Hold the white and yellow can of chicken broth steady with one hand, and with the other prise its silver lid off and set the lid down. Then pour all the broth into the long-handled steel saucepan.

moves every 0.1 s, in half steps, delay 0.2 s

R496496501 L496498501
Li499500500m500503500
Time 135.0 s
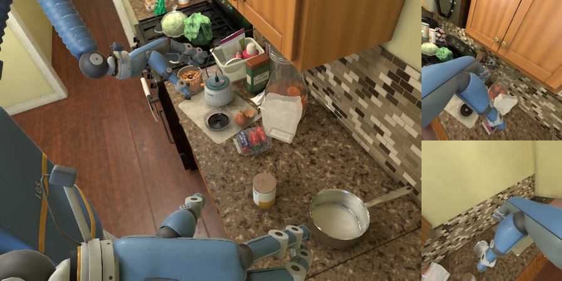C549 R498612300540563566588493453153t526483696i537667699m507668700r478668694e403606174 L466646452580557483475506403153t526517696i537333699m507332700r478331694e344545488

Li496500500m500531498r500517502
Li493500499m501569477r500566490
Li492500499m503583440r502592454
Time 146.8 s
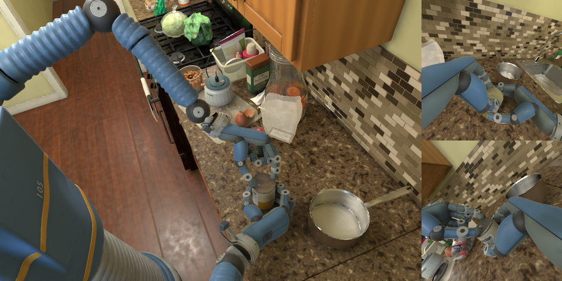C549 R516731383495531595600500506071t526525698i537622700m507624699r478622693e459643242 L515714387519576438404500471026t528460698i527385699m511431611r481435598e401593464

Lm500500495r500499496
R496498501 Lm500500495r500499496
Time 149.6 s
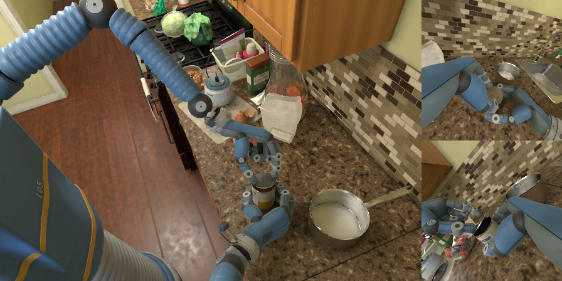C549 R517732384495531595600499505071t528524698i537621700m508623699r478621694e459644242 L516710387515576437405495471026t526458698i527384699m511429601r481431590e401588462

L466460523512486502500t502485497i502514498
Rt496539492r501495499 L450462534517480505500
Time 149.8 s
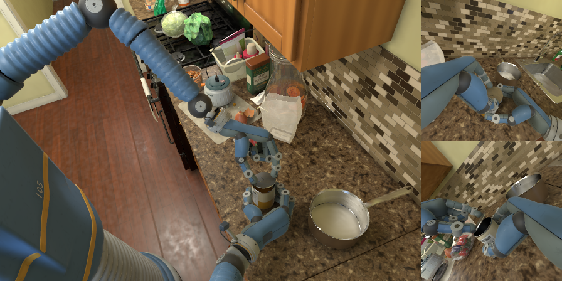C549 R517732384495531595600499505071t528524698i537621700m508622699r478621694e459644242 L514708388516577438405495468026t526458698i527383699m511428601r481431590e401585461

L429478549521474508500t501487497i501513498
L415500563525468508500
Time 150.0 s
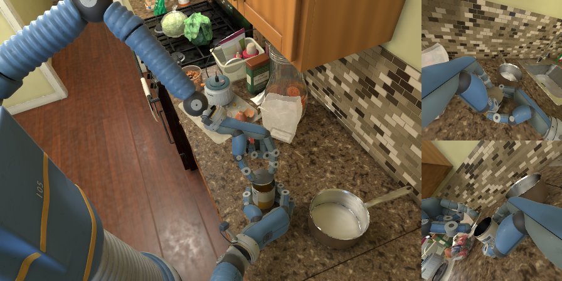C549 R517732384495531595600499505071t528524698i537621700m508622699r479620694e459644242 L512706390519579441407496464026t527457698i527383700m511428601r481431590e400577457

L407530572527466511500t501488497i502512498
L409554572527468511500
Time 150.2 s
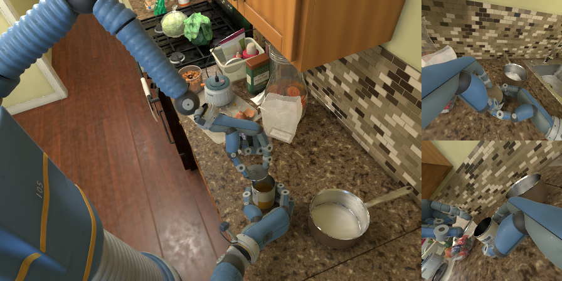C549 R517732384495531595600499506071t528524698i537621700m508623699r479621694e459644242 L504706395523583450411497454026t526457698i527383700m511428601r481431590e398567449

L425582562525474510500
L441604547519480507500t501489497
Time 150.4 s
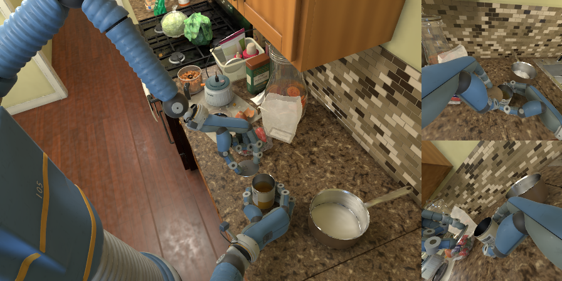C549 R517732384495531595600499505071t528524698i537621700m508623699r479621694e459644243 L497710402525587458416498446026t526457698i527383700m511428601r481431590e399562441

L463622530513488506500i501511498
L477630518510492504500
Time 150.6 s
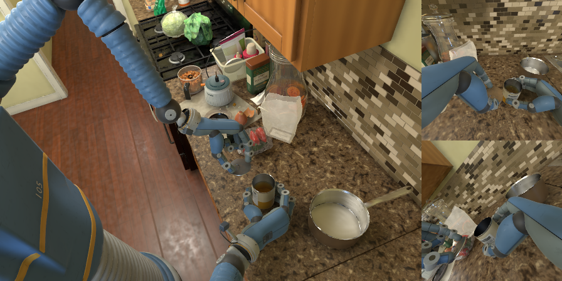C549 R517732384495531595600499505071t528524698i537621700m508623699r479621694e459644243 L493719405526589463419500441026t526457698i527383700m511428601r481431590e401563435

L488616510t501489498
L493592505
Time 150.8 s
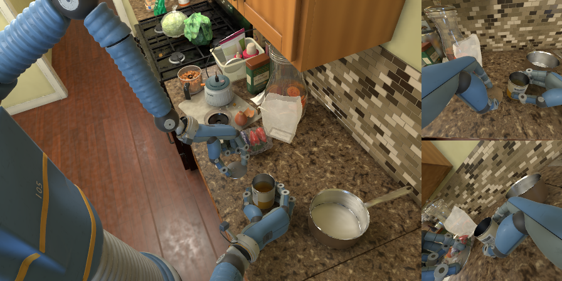C549 R517732384495531595600499505071t528524698i537621700m508623699r479621694e459644243 L492727407526590465420500440026t526457697i527383700m511428601r481431590e405570433

L496562501
L496542501
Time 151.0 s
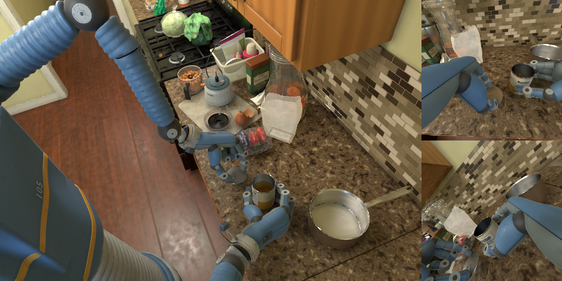C549 R517732384495531595600499505071t528524698i537621700m508622699r479621694e459644243 L491736407526591466420500440026t526458698i527383700m511428601r481431590e408578433

L496526501
L496516501500500500500
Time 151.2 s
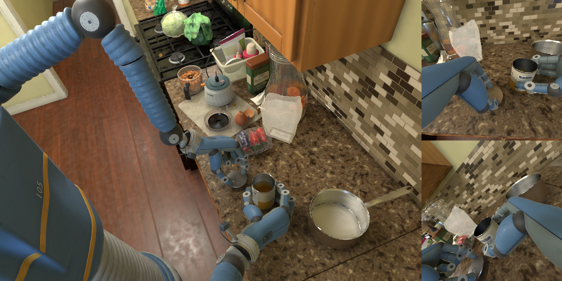C549 R517732384495531595600499505071t528524698i537621700m508623699r479621694e459644243 L491740407526591467420500439026t526458698i527383700m511428601r481431590e410582433

Rt495539491r500496499 L496508501
hold
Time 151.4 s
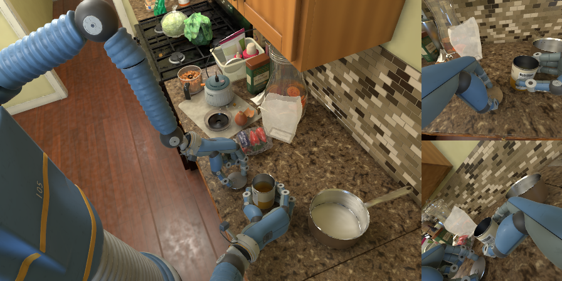C549 R517732384495531595600499505071t528524698i537621700m508623699r479621694e459644243 L491742407526591467420500439026t526458698i527383700m511428601r481431590e410583433

hold
hold
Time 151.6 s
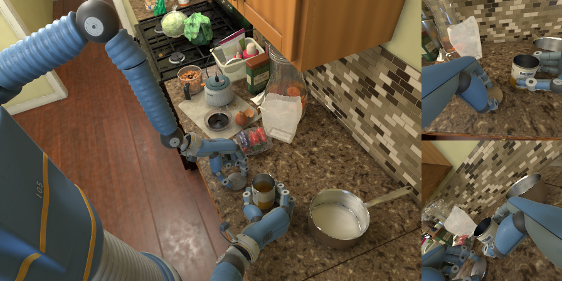C549 R517732384495531595600500505071t527524698i537621700m508623699r479621693e459644243 L491742407526591466420500439026t527458698i527383700m511428601r481431590e410584433

R494500499 Lt500493498i501508499m500500501r500500501
R494492499 Lt500508500i500497500m500502508r500502507
R494478499498500500500 Lt500525501i500484501m500503512r500504511
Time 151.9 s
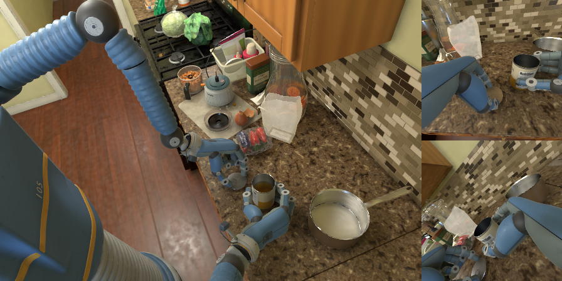C549 R517732384495531595600500505071t527524698i537621700m508623699r479621693e459644243 L491742407525591466420500439026t527458698i527383700m511428602r481432591e410584433

R494464499498502500500 Lt500530500i500479500m500500510r500502509
R496440499496504497500 L496496499t499528500i500483500m499499510r500501509
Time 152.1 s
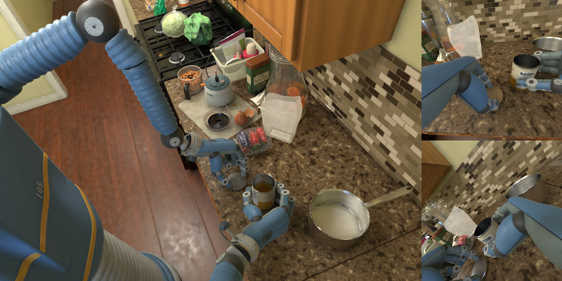C549 R516731383495531595600501505071t524524698i537621700m507623699r479622693e459643242 L491742407525591466420500439044t528472698i527373700m511431612r481435599e410584433

R498416500497506495500t502538493i500477496r501495500 L494490499t499518499i500490499m500500507
R510396491495508495500 L496476501t499511499r500501504
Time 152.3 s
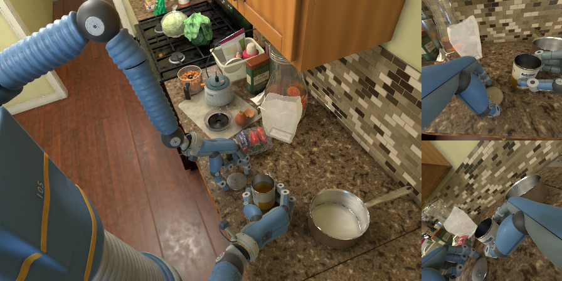C549 R516729383496532595600500504072t521524697i537620700m507624699r478623693e459641241 L491742407525591466420500439064t527486698i527364700m511430615r481435602e410583433

R524388480493512493500 L496460501t500499500i500501500m500500501
R545390461491516492500t505539493 L493442503498498498500t500494500
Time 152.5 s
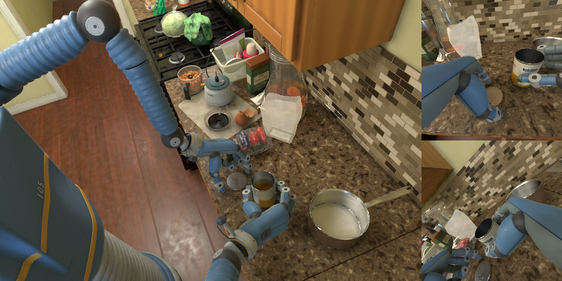C549 R517722382499533594600499501072t521524697i537620700m507624699r479624694e460635239 L491741407526591466420500439074t526495697i527360699m511430620r482435606e410583433

R566404444489518492500 L489426504497496495500
R583424431488520490500 L480412509491488490500t500496500
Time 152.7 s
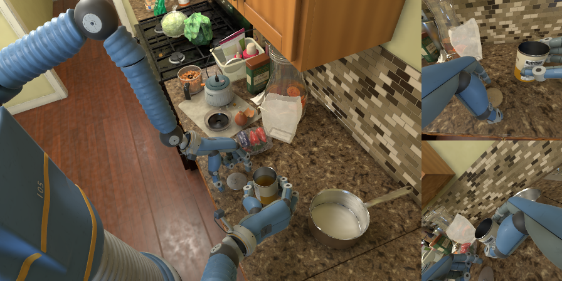C549 R520713380504536593600497496072t521524698i537620700m507624699r479624694e460627237 L491738407526591466421500439070t526492698i527361700m511430620r482436606e409579433

R592442422488520490500 L469410515487480484500
R597458417488522490500 L459420517481474479500
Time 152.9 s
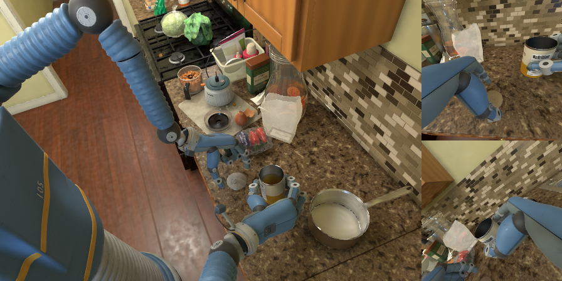C549 R527707375510539592599495491072t522524698i537620700m507624699r479623694e460620235 L490731408529590466422501437067t527489697i527362700m511430620r482436606e407574434

R599470415488522490500t505539493r500494499e496476489 L454436519478472476500
R601478416487522492500e500484500 L454450519476472476500
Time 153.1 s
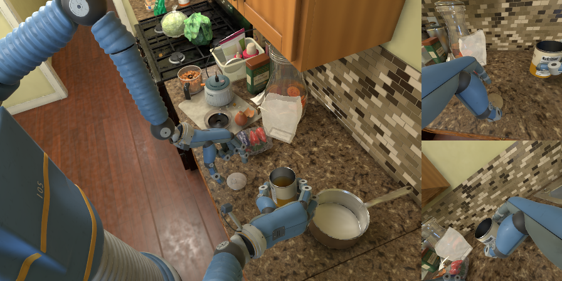C549 R535704368516542589599492486072t522524698i537621700m507624699r479623694e459616233 L488724409536586465427503432066t527488698i527362700m511430620r482436606e404570438

R602486414488524490500e501488504 L455462517476472474500
R602490414487524492500t505539493e504490511 L455466517476472474500
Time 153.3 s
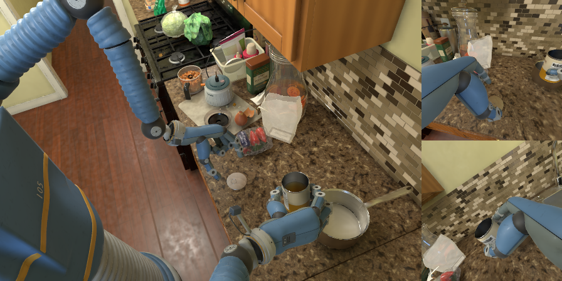C549 R546703359524545586597489479072t523524698i537621700m507624699r479623694e459614231 L484718411547580463434504425066t527488698i527362700m511430620r482436606e402570444

R600492413488524490500e507496517 L455470517476472474500
R602490414488524490500e509496522 L459472515477474478500
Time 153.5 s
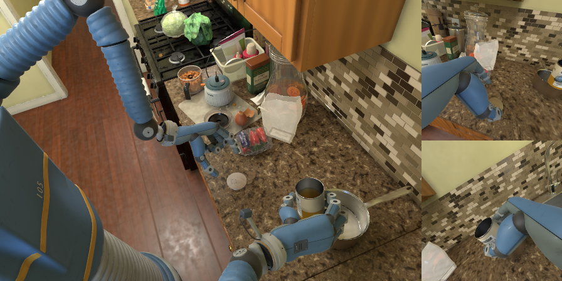C549 R552703354529547584596486475072t524524698i537621700m507624699r479623694e458613231 L482716411553576463439504421066t526488698i527362700m511430620r482436606e401572449

R597492415485524491500e512502526 L465476512481478481500
R587492425487522492500t505539492i499476495m500491498e512500528 L474482510484484485500
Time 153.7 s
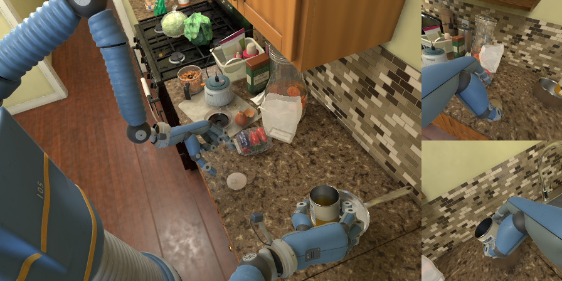C549 R561702346535548580594483470072t524524698i537621700m507623699r479622694e458612231 L479713413561570463446503416066t526488698i527362700m511430620r482436606e401575453

R576490436489520492500e512504528 L481488507488488488500
R557492451491516494500 L487492504
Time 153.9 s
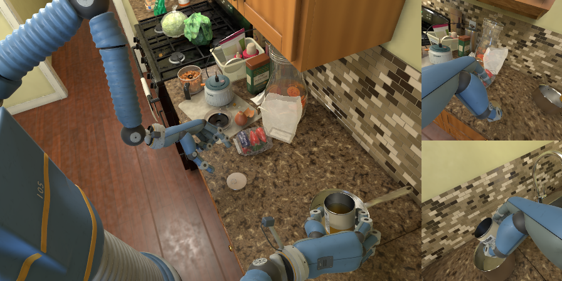C549 R571702338541551576591479464072t525524698i537621700m507623699r479622694e459612232 L477711414567564463452501413066t526488698i527362700m511430620r482436606e401578455

R540494464493512495500
R522494479
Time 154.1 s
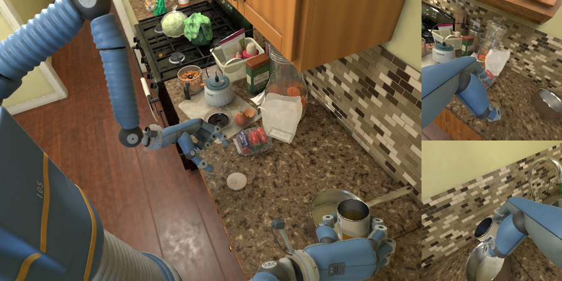C549 R575702335544552573590478461072t525524698i537621700m507623699r479622694e459611233 L476710414569563464453500412066t526488698i527362700m511430620r482436606e401579457

R510492491
hold
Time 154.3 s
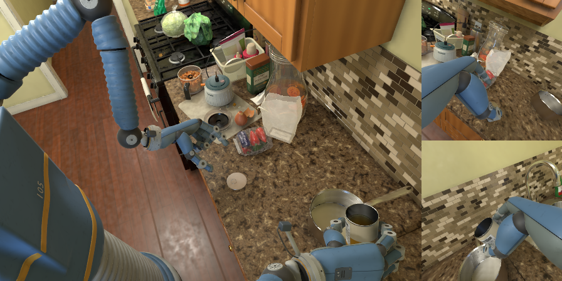C549 R579702332547552571588476460072t525524698i537621700m507623699r479622694e459611234 L476710414569562463453500412066t526488698i527362700m511430620r482436606e401580457

hold
Rt505539492
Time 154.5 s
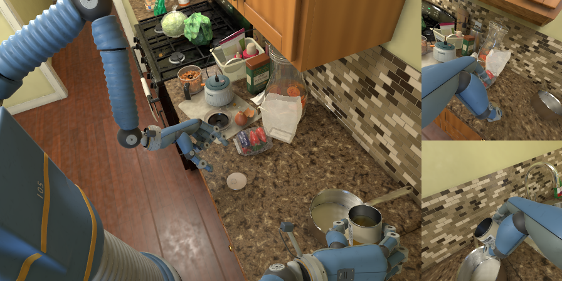C549 R579702332547552571588476459072t525524698i537621700m507623699r479622694e459611234 L476710414569562463453500412066t526488698i527362700m511430620r482436606e401580457

hold
R496494501494502499500
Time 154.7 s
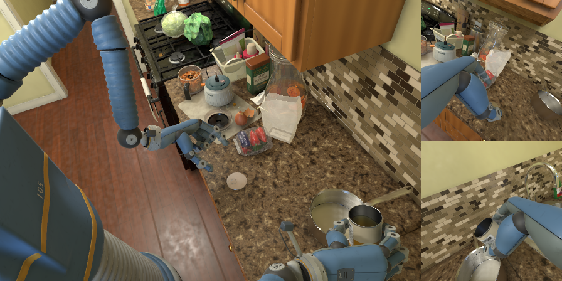C549 R579702332547552571588476459072t526524698i537621700m507623699r479622694e460611234 L476710414569562463453500412066t526488698i527362700m511430620r482436606e401580457

R496494499487502496500
R498496500475500492500
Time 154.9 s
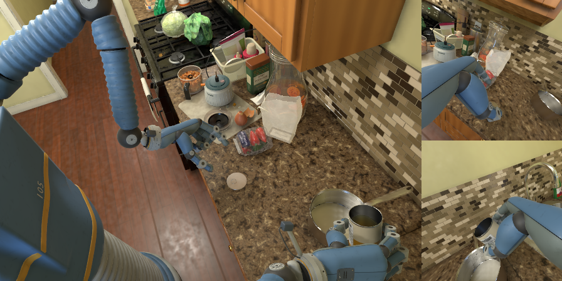C549 R579702332547553571588476459071t526524698i537621700m507623699r479621694e460611234 L476710414569562463453500412066t526488698i527362700m511430620r482436606e401580457

R498500498464500488500
R498508500456500487500
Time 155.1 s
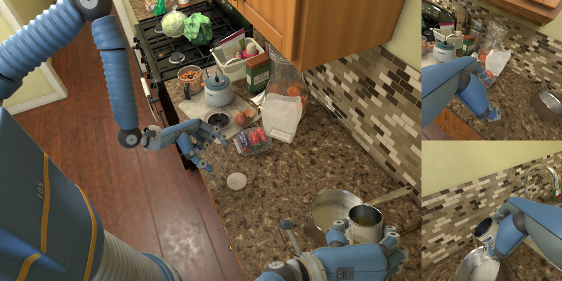C549 R579703331549556566587470461071t526524698i537621700m507623699r479621694e460609236 L476710414569562463453500412066t526488698i527362700m511430620r482436606e401580457

R498514502452500484500
R497514504454500486500
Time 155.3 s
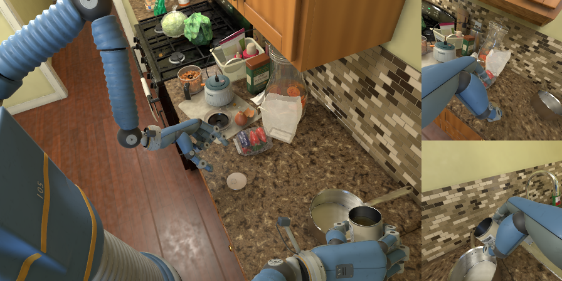C549 R580704331552562559586462465071t527524698i537621700m507623699r479621694e461607239 L476710414569562463453500412066t526488698i527362700m511430620r482436606e401580457

R497512506458500487500t503541492i500474495m500490498r500495499
R495506507464500488500
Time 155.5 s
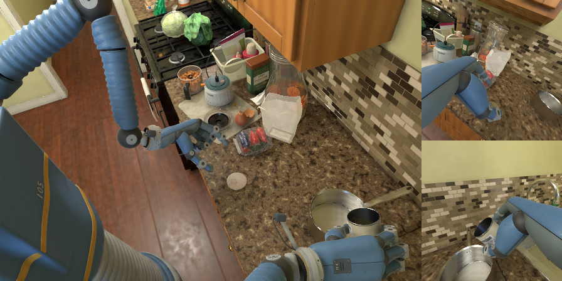C549 R580706330554567551584455470071t527524698i537621700m507623699r479621694e462604244 L476710414569562463453500412066t526488698i527362700m511430620r482436606e401580457

R493504507465500488500
R492504509465500490500
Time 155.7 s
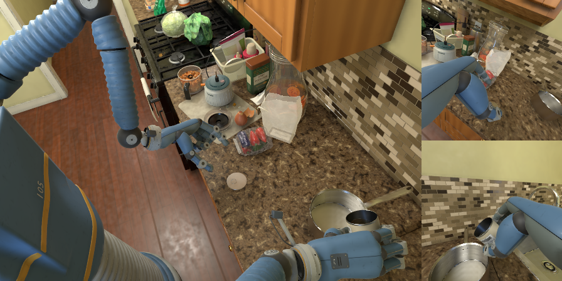C549 R580707330556570544582449475071t527524698i537621700m507622699r478620693e463603249 L476710414569562463453500412066t526488698i527362700m511430620r482436606e401580457

R494500509465500490500
R494498513467500490500
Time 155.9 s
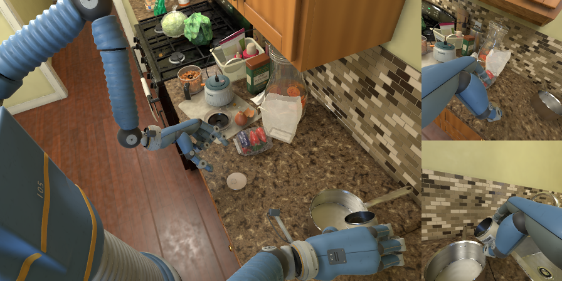C549 R580708330559572538581445480071t527524698i537621700m507622699r478620693e464601253 L476710414569562463453500412066t526488698i527362700m511430620r482436606e401580457

R494498513467500490500
R492496513467500488500e508502560
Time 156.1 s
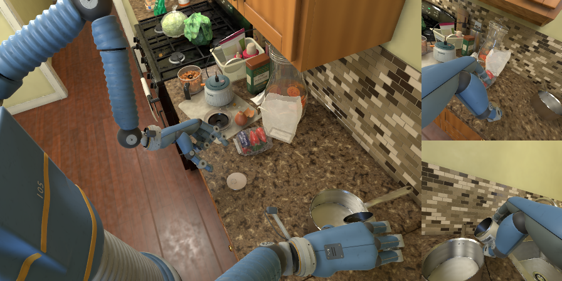C549 R580709331561573531579441485071t527524698i537621700m507622699r478620693e465600257 L476710414569562463453500412066t526488698i527362700m511430620r482436606e401580457

R492496513465500488500e508504562
R491494515465500488500
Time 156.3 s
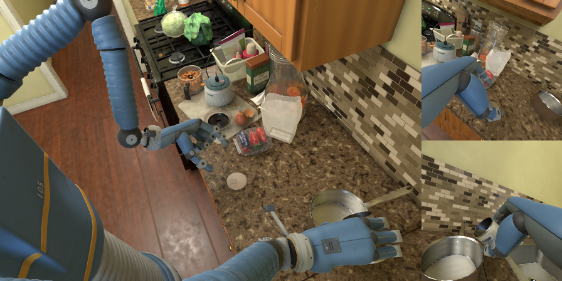C549 R579709331562574526578438490071t527524698i537621700m507622699r478620693e465599261 L476710414569562463453500412066t526488698i527362700m511430620r482436606e401580457

R491494515467500490500
R491494517467500490500
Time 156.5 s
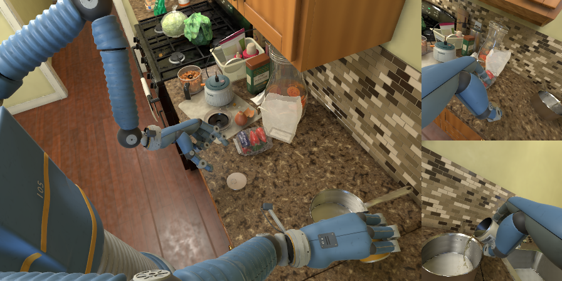C549 R579709332565574517575434497071t527524698i537621700m507622699r478620693e465598265 L476710414569562463453500412066t526488698i527362700m511430620r482436606e401580457

R491492517467500490500
R491492519467500488500
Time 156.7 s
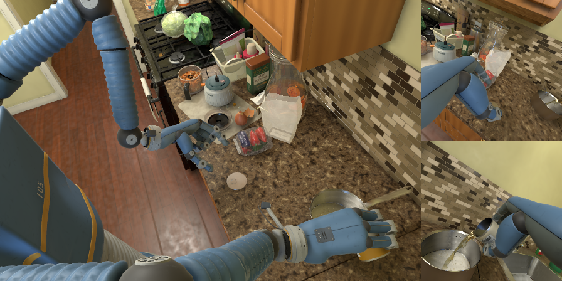C549 R579709333567573511574432503071t527524698i537621700m507622699r478620693e466597270 L476710414569562463453500412066t526488698i527362700m511430620r482436606e401580457

R490490521467500488500
R491490519467502488500
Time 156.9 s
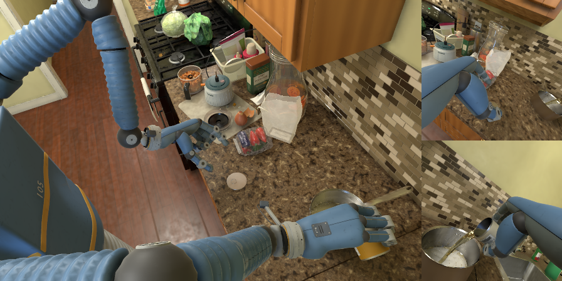C549 R579709334569572506572431508071t527524698i537621700m507622699r478620693e466596275 L476710414569562463453500412066t526488698i527362700m511430620r482436606e401580457

R488492520465502490500
R488490522463500490500
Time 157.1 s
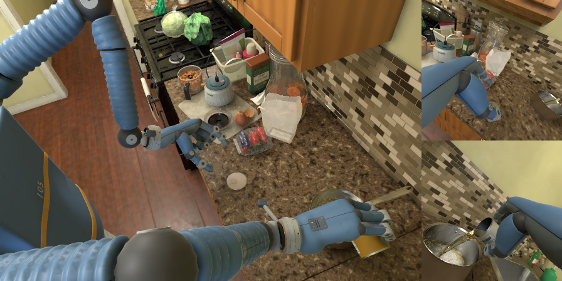C549 R578708335571570500570430514071t527524698i537621700m507622699r478620693e465596279 L476710414569562463453500412066t526488698i527362700m511430620r482436606e401580457

R487490526460500487500
R487490530458500487500
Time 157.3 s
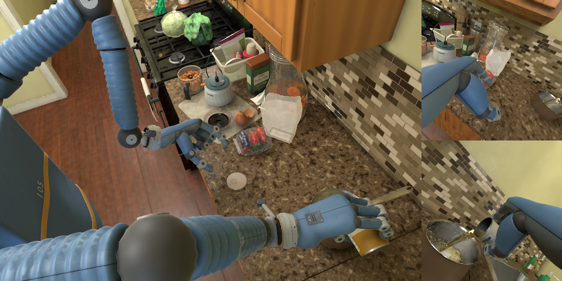C549 R578708336573568492568429520071t527524698i537621700m507622699r478620693e465596285 L476710414569562463453500412066t526488698i527362700m511430620r482436606e401580457

R487490532456500487500
R486490534456500487500
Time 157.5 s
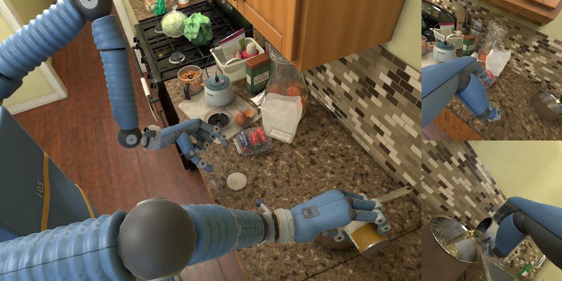C549 R577707338576564485565430529071t527524698i537621700m507622699r478620693e464596291 L476710414569562463453500412066t526488698i527362700m511430620r482436606e401580457

R486490534456500485500e487530579
R487492530460502487500e489534567
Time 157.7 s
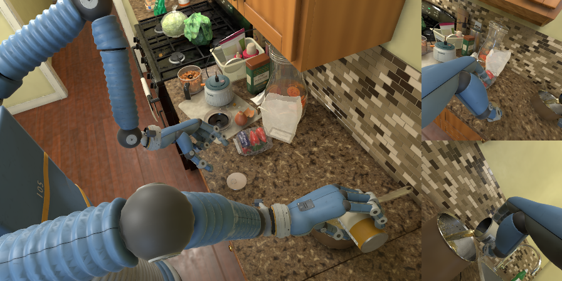C549 R577706340578558478562431538071t527524698i537621700m507622699r478620693e463596297 L476710414569562463453500412066t526488698i527362700m511430620r482436606e401580457

R488494524467502488500e489530553
R491494515479500492500
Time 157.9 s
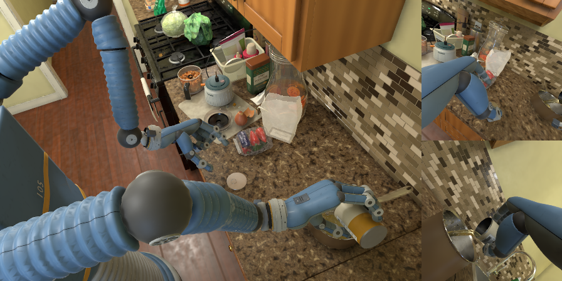C549 R576706342580552471560434545071t527524698i537621700m507622699r478620693e462597303 L476710414569562463453500412066t526488698i527362700m511430620r482436606e401580457

hold
hold
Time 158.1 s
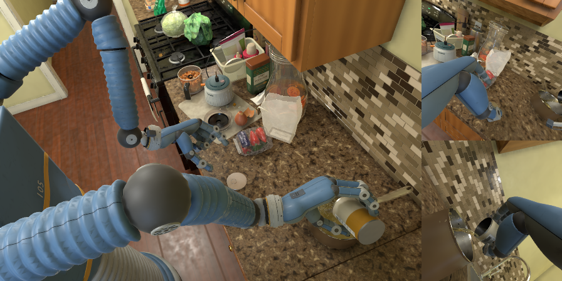C549 R576705344581548467558436550071t527524698i537621700m507622699r478620693e461599306 L476710414569562463453500412066t526488698i527362700m511430620r482436606e401580457

hold
hold
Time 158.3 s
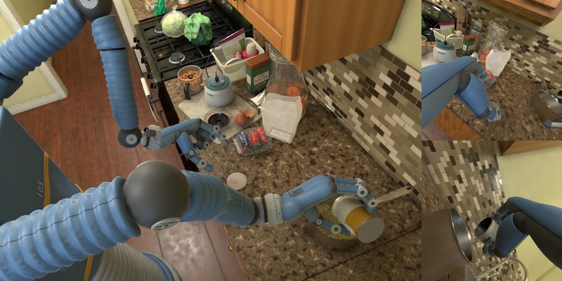C549 R575705344582547466557436552071t527524698i537621700m507622699r478620693e461599307 L476710414569562463453500412066t526488698i527362700m511430620r482436606e401580457

hold
hold
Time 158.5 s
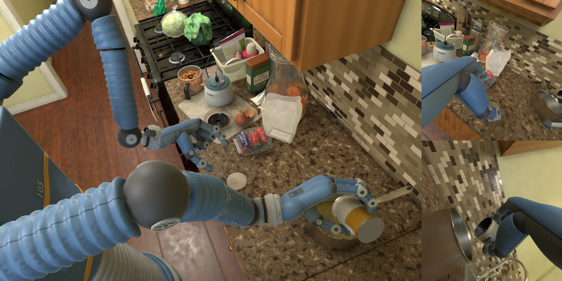C549 R575705344582547466557436552071t527524698i537621700m507622699r478620693e461599307 L476710414569562463453500412066t526488698i527362700m511430620r482436606e401580457

hold
hold
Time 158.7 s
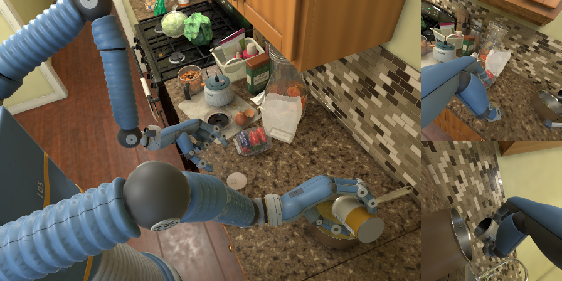C549 R575705344582547466557436551071t527524698i537621700m507622699r478620693e461599307 L476710414569562463453500412066t526488698i527362700m511430620r482436606e401580457

R496496499
hold
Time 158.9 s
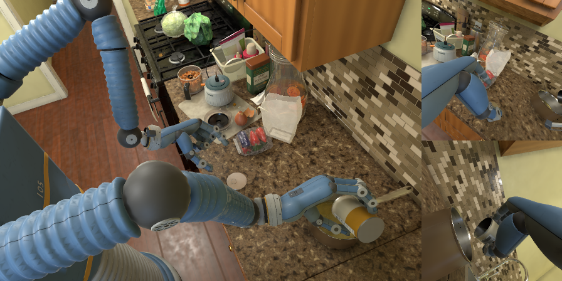C549 R575705344582547467557436551071t527524698i537621700m507622699r478620693e461599307 L476710414569562463453500412066t526488698i527362700m511430620r482436606e401580457

hold
hold
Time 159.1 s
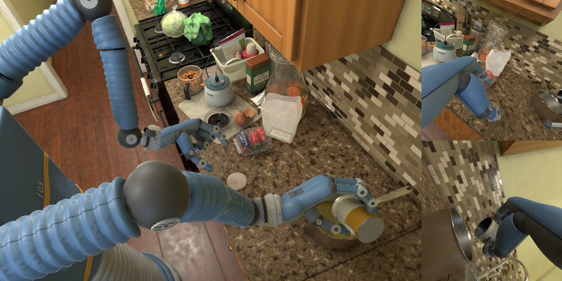C549 R575705344582547467557436551071t527524698i537621700m507622699r478620693e461599307 L476710414569562463453500412066t526488698i527362700m511430620r482436606e401580457

hold
hold
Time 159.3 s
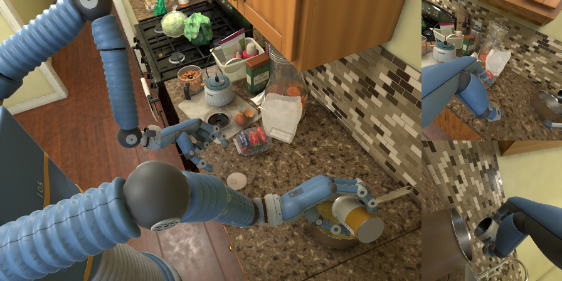C549 R575705344582547467557436551071t527524698i537621700m507622699r478620693e461599307 L476710414569562463453500412066t526488698i527362700m511430620r482436606e401580457

hold
hold
